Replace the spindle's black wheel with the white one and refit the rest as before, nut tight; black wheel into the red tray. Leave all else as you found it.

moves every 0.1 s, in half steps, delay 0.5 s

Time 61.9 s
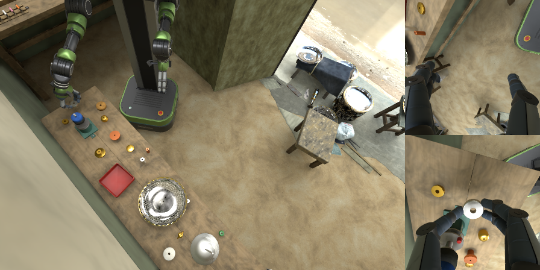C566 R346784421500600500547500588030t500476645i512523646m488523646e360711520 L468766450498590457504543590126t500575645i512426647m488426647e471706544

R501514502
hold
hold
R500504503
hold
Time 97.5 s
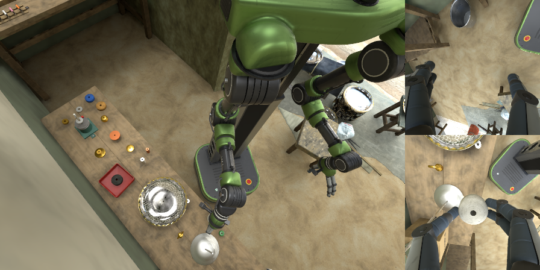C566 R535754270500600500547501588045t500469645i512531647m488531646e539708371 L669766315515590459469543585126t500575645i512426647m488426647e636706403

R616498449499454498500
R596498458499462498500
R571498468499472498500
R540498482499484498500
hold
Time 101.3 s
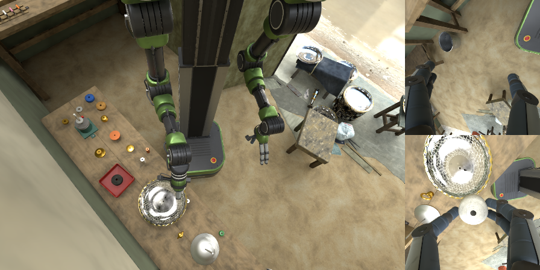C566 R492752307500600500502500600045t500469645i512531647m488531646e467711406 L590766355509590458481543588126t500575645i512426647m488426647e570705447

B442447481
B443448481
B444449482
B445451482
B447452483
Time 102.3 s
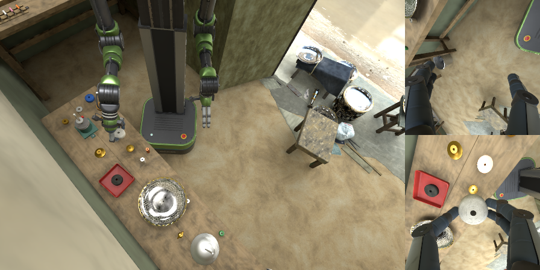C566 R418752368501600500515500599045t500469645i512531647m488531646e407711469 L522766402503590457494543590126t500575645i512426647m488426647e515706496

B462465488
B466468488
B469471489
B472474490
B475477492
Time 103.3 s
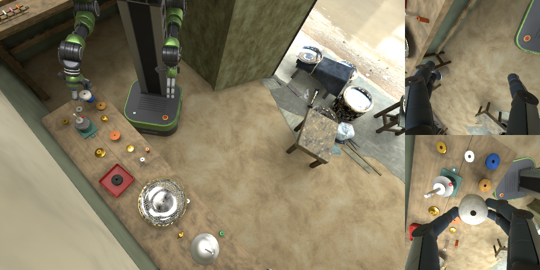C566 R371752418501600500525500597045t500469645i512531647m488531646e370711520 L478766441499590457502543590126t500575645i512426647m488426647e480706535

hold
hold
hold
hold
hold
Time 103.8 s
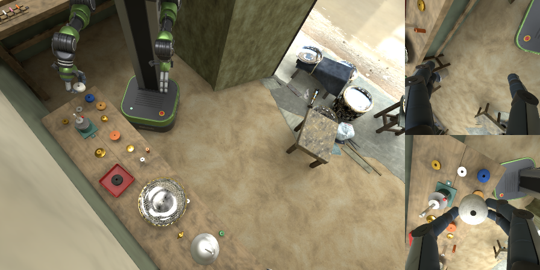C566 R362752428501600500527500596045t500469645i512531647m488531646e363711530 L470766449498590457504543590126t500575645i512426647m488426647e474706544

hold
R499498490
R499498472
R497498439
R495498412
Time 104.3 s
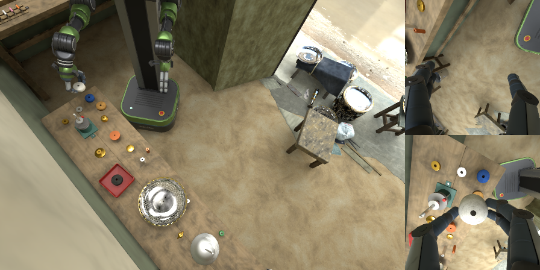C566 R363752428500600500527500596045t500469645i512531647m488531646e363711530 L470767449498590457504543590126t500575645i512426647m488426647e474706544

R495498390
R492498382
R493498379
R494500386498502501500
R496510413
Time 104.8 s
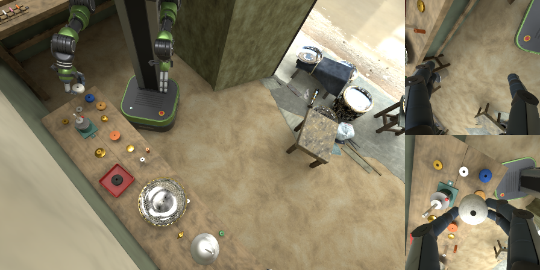C566 R362752424500600500527500596045t500469645i512531647m488531646e363711526 L470766450498590457504543590126t500575645i512426647m488426647e474706544

R498520446
R499524477
R499522493
hold
hold
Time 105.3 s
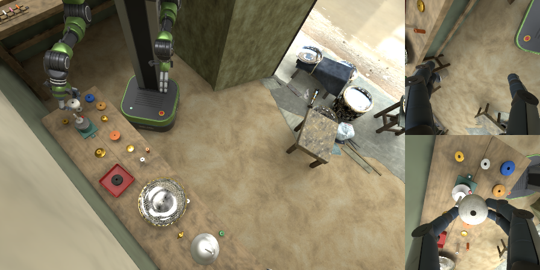C566 R361753400500600500527500596045t500469645i512531647m488531646e364708503 L470766449498590457504543590126t500575645i512426647m488426647e474706544

hold
hold
R500502500
R500504497
R499508498
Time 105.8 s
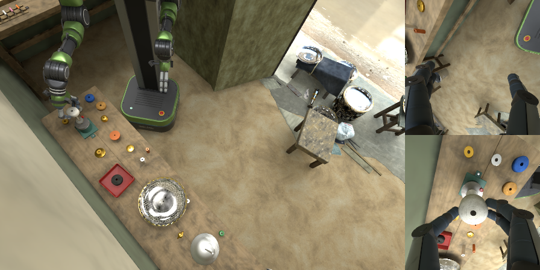C566 R360757393500600500528500596045t500469645i512531647m488531646e364706497 L470766449498590457504543590126t500575645i512426647m488426647e474705544

R500510500
R500510503
R500510503
hold
hold
hold
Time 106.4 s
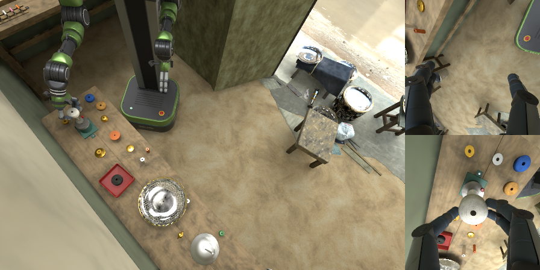C566 R360758393500600500528500596045t500469645i512531647m488531646e364706496 L470766449498590457504543590126t500575645i512426647m488426647e474705544

hold
R501510502
R501522502
R501544502
R500560503
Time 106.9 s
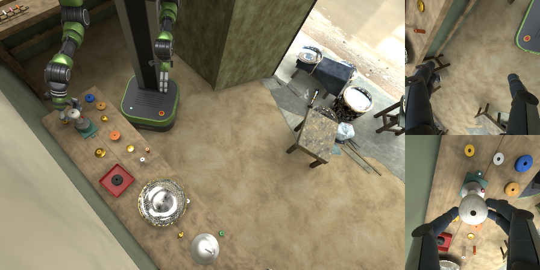C566 R360760393500600500528500596045t500469645i512531647m488531646e364706496 L470766449498590457504543590126t500575645i512426647m488426647e474705544

R500568503
R500566503
R498548501
R500530503t500506499i500495499m500494499
Rt500502500i500498500m500498500
Rt500499500i500501500m500501500
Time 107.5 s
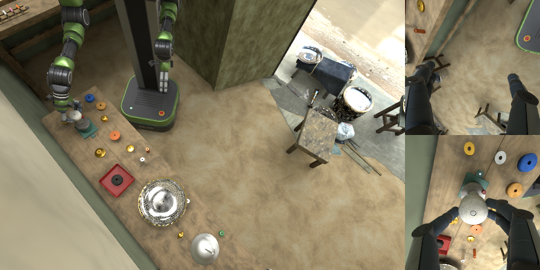C566 R361766393500600500528500596045t500469645i512531647m488531646e364706496 L470766449498590457504543590126t500575645i512426647m488426647e474705544

Rt500498500i500502500m500502500
Rt500497500i500504500m500504500
Rt500496500i500505500m500505500
Rt500493500i500507500m500506500
Ri500505500
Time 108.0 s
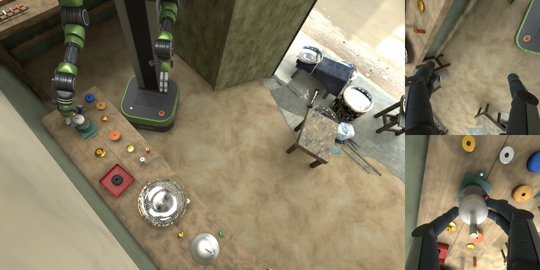C566 R360775393500600500528500596045t500469645i512531647m488531646e364705495 L470766449498590457504543590126t500575645i512426647m488426647e474705544

hold
hold
hold
hold
R500488500
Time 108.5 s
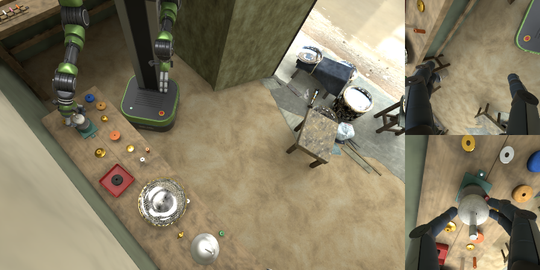C566 R360775393500600500528500596056t500463645i512536647m488536647e364705495 L470766449498590457504543590126t500575645i512426647m488426647e474706544

R500474500
R500448500
R500428503
R500412503
R500410506
R499418520
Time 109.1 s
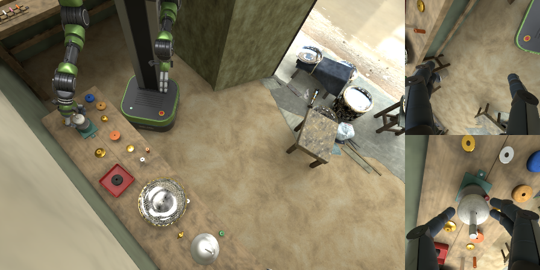C566 R360775393500600500528500596062t500460645i512539647m488539646e364705495 L470766449498590457504543590126t500575645i512426647m488426647e474705544

R496434541502502499500t500501500i500499500m500499500
R494462575502504499500t500504500i500497500m500497500
R491492606502508499500t500501500i500499500m500499500
R491528617500508500500t500504500i500497500m500497500
R491556617500510500500t500500501i500500499m500500501
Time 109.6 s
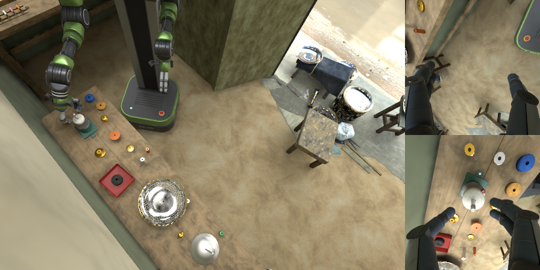C566 R360760393500600499528501596062t500460645i512539647m488539646e364706496 L470766449498590457504543590126t500575645i512426647m488426647e474705544

R491580606500508500500i500501500m500501500
R492594600501510502500t500499500i500501500m500501500
R492602594501508502500
R492606594500510500500
R492604594500508500500
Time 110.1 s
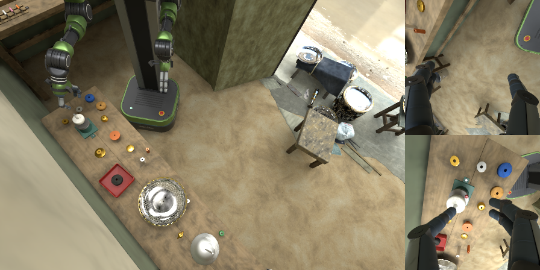C566 R359755407501600500531500595058t500462645i512537647m488537647e363709510 L470766449498590457504543590126t500575645i512426647m488426647e474705544

R492600592500508500500
R495582576500506500500
R496560556500506500500
R499534533
hold
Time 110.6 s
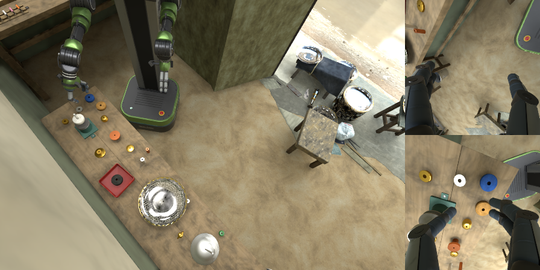C566 R357776429500600500538500593059t500462645i512538646m488538647e363711530 L470766449498590457504543590126t500575645i512426647m488426647e474706544

hold
hold
hold
hold
hold
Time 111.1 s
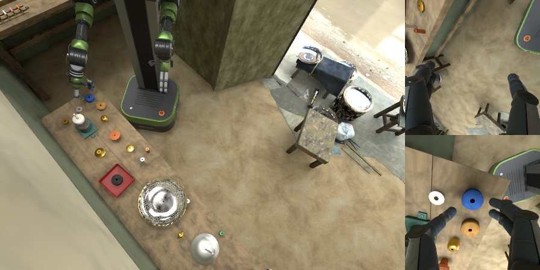C566 R356789442500600500541500591059t500462645i512538646m488538647e363710541 L470766450498590457504543590126t500575645i512426647m488426647e474706544

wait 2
R499516498
R499534498
R499552498
R498556501
R500548503
R500532503
R500516500
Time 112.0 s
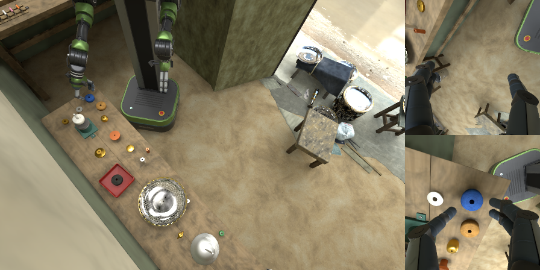C566 R356791442500600500541500591059t500462645i512538646m488538647e363710541 L470766449498590457504543590126t500575645i512426647m488426647e474706544

hold
hold
Rt500504500i500496500m500496500
Rt500505500i500495500m500495500
R500500503t500505500i500495500m500495500
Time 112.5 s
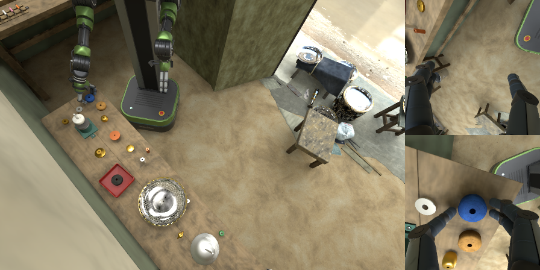C566 R356800442500600500541500591059t500462645i512538646m488538647e363711537 L470766449498590457504543590126t500575645i512426647m488426647e474706544

Rt500505500i500495500m500495500
Rt500505500i500495500m500495500
Rt500505500i500495500m500495500
Rt500501500i500499500m500499500
Rt500504499i500497499m500497499
Rt500508498i500494499m500494499
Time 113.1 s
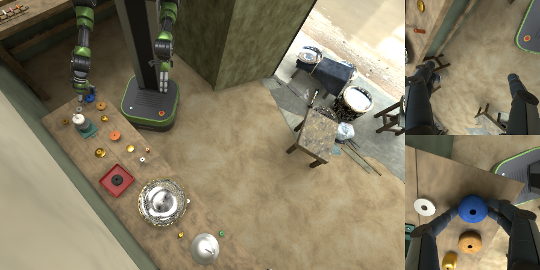C566 R356801442500600500541500591051t500466645i512534646m488534647e363711537 L470766449498590457504543590126t500575645i512426647m488426647e474706544

Rt500510497i500493498m500492498
Ri500493499
Rt500510498i500492498m500492498
Ri500492499
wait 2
R501488502
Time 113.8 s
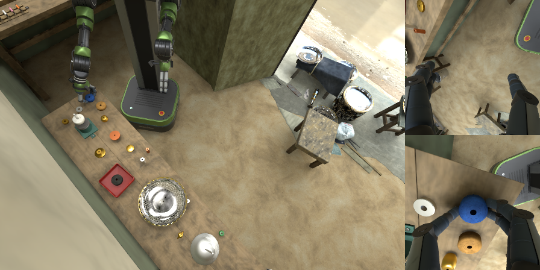C566 R356801442500600500541500591044t500470645i512531646m488530647e363711537 L470766449498590457504543590126t500575645i512426647m488426647e474706544

R501476502
R501452502
R500432497
R501416486500498500500
R504408468500496500500
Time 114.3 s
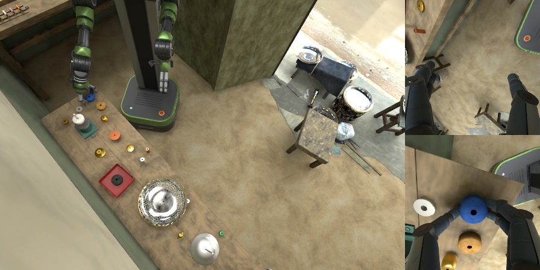C566 R356801442500600500541500591041t500471645i512530646m488530646e363711537 L470766449498590457504543590126t500575645i512426647m488426647e474706544

R505404445500494500500
R506400425500492500500
R509400416500492500500
R509398410500492500500
R509398410500492500500
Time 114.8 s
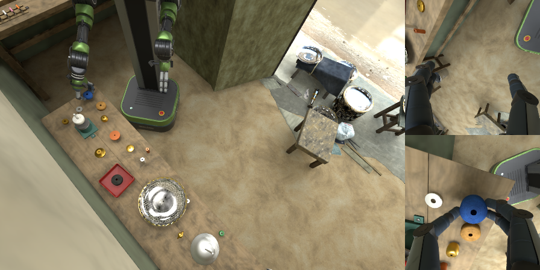C566 R356791441500600500541500591041t500471645i512530646m488530646e363710540 L470766449498590457504543590126t500575645i512426647m488426647e474706544

R509400410500490500500
R509410407500490500500
R508422400500490500500
R510444390500492500500
R511466384500492500500
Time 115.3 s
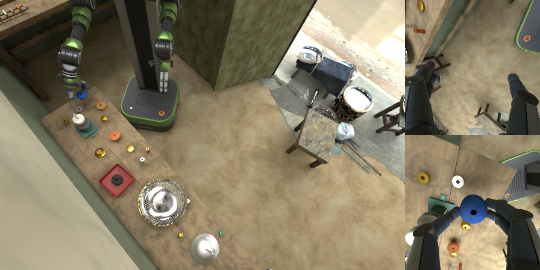C566 R357774429500600500537500593041t500471645i512530646m488530646e363711530 L470766449498590457504543590126t500575645i512426647m488426647e474706544

R511492403
R506512431
R504522465497498500500
R501522489
R502514499
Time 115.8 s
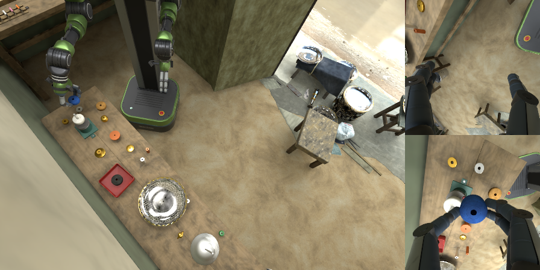C566 R359755407500600500531500595041t500471645i512530646m488530646e363709509 L470766449498590457504543590126t500575645i512426647m488426647e474706544

R500508503
hold
hold
hold
hold
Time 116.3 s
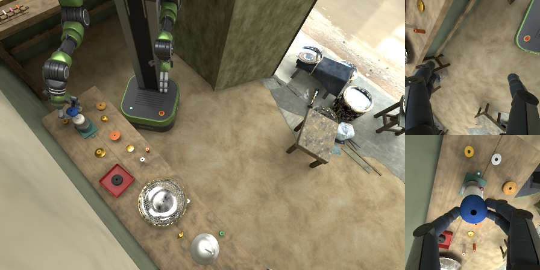C566 R361756393500600500528500596041t500471645i512530646m488530646e364706496 L470766449498590457504543590126t500575645i512426647m488426647e474705544

R498500501
R500502500
R500506500
R500508500
R500510500
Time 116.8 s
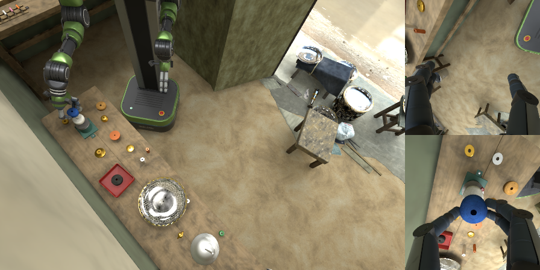C566 R361757393500600499528500596041t500471645i512530646m488530646e364706496 L470766449498590457504543590126t500575645i512426647m488426647e474706544

R498508501
R500506503
hold
hold
Rt500507499i500492498m500492499
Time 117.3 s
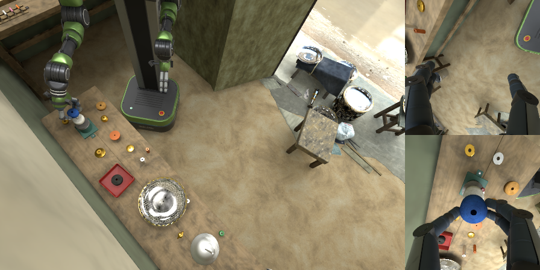C566 R361758392500600500528500596041t500471645i512530646m488530646e364706496 L470766449498590457504543590126t500575645i512426647m488426647e474705544

hold
hold
R498510501
R500526500
R498544501
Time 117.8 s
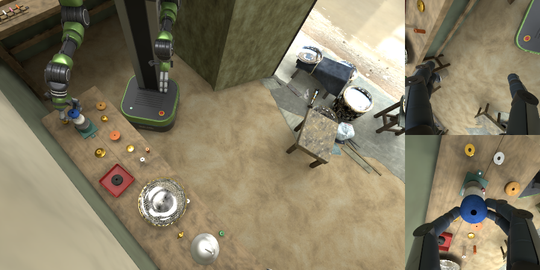C566 R361760392500600499528500596041t500472645i512530646m488530646e364706496 L470766449498590457504543590126t500575645i512426647m488426647e474705544

R500554500
R500552503
R498546501503500500500t500506499i500495500m500495499
Rt500503499i500499500m500499500
Rt500500499i500501500m500501500
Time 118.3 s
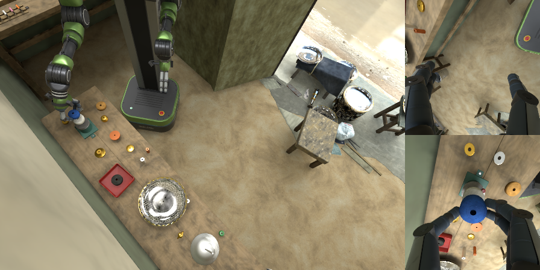C566 R361762392500600500528500596041t500471645i512529646m488529646e364706496 L470766449498590457504543590126t500575645i512426647m488426647e474705544

Rt500498500i500502500m500502500
Rt500497500i500503499m500503499
Rt500496500i500504499m500504499
Rt500491500i500507500m500506500
Ri500505500
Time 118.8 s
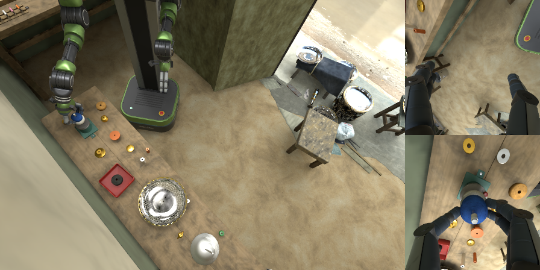C566 R361770392500600501528499596041t500472645i512531646m488530647e364705495 L470766449498590457504543590126t500575645i512426647m488426647e474706544

Rt500495501i500502501
Rm500501500
hold
hold
hold
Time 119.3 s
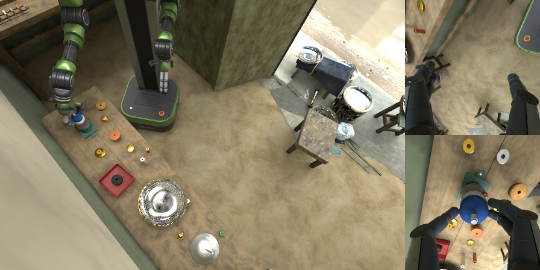C566 R360770392500600501528499596054t500465645i512536646m488536646e364705495 L470766449498590457504543590126t500575645i512426647m488426647e474705544

R501488502
R501476502
R501452502
R500434503
R498422507
R493424517t500504500i500496500m500496500
R479442542500504500500t500505500i500495500m500495500
R465468570500510500500t500505500i500495500m500495500
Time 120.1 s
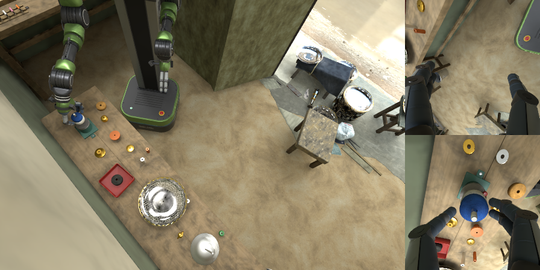C566 R361768392500600501528499596058t500462646i512537647m488537647e364705495 L470766449498590457504543590126t500575645i512426647m488426647e474705544

R457500588500514500500t500501500i500499500m500499500
R454530593500514500500t500505499i500497499m500497499
R459564581500516500500t500502500i500498500m500498500
R465590570500516500500t500504499i500497500m500497500
R471610558500516500500t500500501i500499500m500499500
